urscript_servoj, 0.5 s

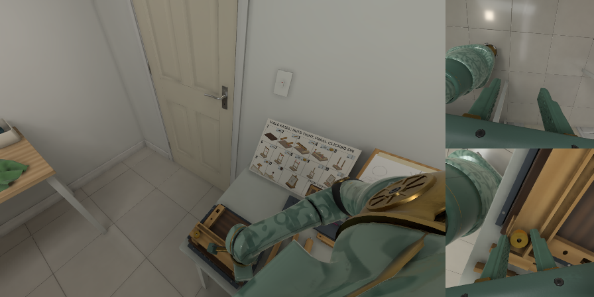R joints 22 47 -79 117 55 -90 -139, 212 -194 77, 0 -1 -100, 86 -51 0, 31. L joints 51 80 -49 118 122 -114 -6, 354 401 368, -1 0 -100, 98 18 -1, 54. Torso joints 471. Base. Head -35 42. Camera 98 -48 765, 61 -43 -67, -57 -82 0
servoj([0.3863, 0.8150, -1.3740, 2.0351, 0.9650, -1.5761, -2.4297]) # right
rq_move(184) # right
servoj([0.8825, 1.3928, -0.8537, 2.0593, 2.1306, -1.9965, -0.1110]) # left
rq_move(129) # left
set_torso([0.471])
set_base([0.000, 0.000, 0.0000])
set_head([-0.6100, 0.7332])

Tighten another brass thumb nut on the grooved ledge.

servoj([0.3751, 0.8113, -1.3618, 2.0337, 0.9649, -1.5822, -2.3775]) # right
rq_move(255) # right
set_base([0.000, 0.000, 0.0001])
set_head([-0.6090, 0.7328])
